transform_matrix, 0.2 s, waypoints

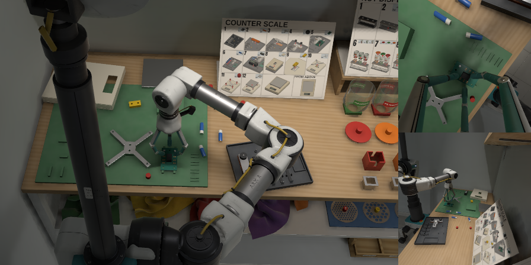R 524 -95 850, 0 0 -100, -100 -4 0, 35, tips 0 -24 200, 21 12 199, -21 12 199. Base. Camera -349 -181 2161, 59 -1 -81, 5 -100 5
matrix: 0.044 -0.999 -0.001 0.524 -0.999 -0.044 0.001 -0.095 -0.001 0.001 -1.000 0.850; gripper: 0.035; thumb: 0.000 -0.024 0.200; index: 0.021 0.012 0.199; middle: -0.021 0.012 0.199
base: 0.000 0.000 0.000

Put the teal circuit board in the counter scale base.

matrix: 0.038 -0.999 -0.001 0.524 -0.999 -0.038 0.002 -0.095 -0.002 0.001 -1.000 0.823; gripper: 0.034; thumb: 0.000 -0.023 0.200; index: 0.020 0.012 0.199
base: 0.000 0.001 0.000
